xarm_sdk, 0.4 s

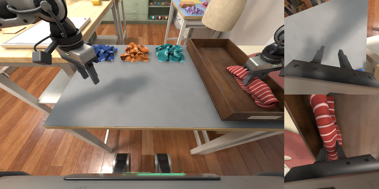R 430 -475 35, 3 -25 -97, 0 97 -25, 26. L 387 189 95, 0 0 -100, 50 87 0, 45. Base. Head 0 53. Camera 114 0 352, 61 0 -80, 0 -100 0
right.set_servo_cartesian([429.5, -475.4, 34.7, -165.8, 1.8, -179.4])
right.set_gripper_position(200)
left.set_servo_cartesian([387.0, 189.5, 94.7, -180.0, 0.1, 150.2])
left.set_gripper_position(347)
base.move(0.0, 0.0, 0.0)
head.move(0.1, 52.7)

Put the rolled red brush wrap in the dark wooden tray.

right.set_servo_cartesian([429.5, -475.5, 31.7, -166.3, 1.8, -179.4])
right.set_gripper_position(308)
